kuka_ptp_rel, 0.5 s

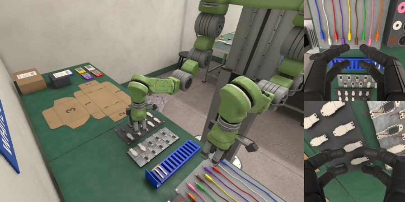R joints -4 12 36 65 113 148 54, 561 -193 56, 1 -10 -99, 39 92 -9, 27, tips 19 -22 131, 18 21 130, -18 21 131, -18 -21 130. L joints -3 -12 88 42 105 165 -72, 505 172 162, 0 0 -100, 100 0 0, 18, tips 18 17 147, 18 -17 146, -18 -17 146, -18 17 146. Torso joints 666. Base. Camera 897 277 636, -55 -60 -59, -75 66 2

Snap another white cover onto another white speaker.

R: PTP_REL {A1 7.97, A2 -11.35, A3 15.54, A4 -4.98, A5 5.70, A6 -2.62, A7 -58.38}
R: GRIP(27.2)
L: PTP_REL {A1 0.01, A2 0.15, A3 -0.14, A4 -0.03, A5 0.03, A6 -0.03, A7 0.02}
L: GRIP(18.3)
